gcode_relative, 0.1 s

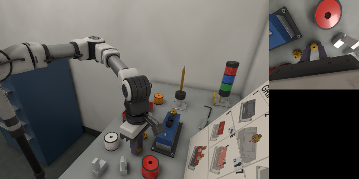R 654 -112 17, 0 0 -100, -70 -71 0, 24. Base. Camera 594 -459 409, 14 89 -44, 99 -17 -2

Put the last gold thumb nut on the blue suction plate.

G91 G1 X0.0 Y0.0 Z8.0 A0.0 B0.0 C0.0 S0.0
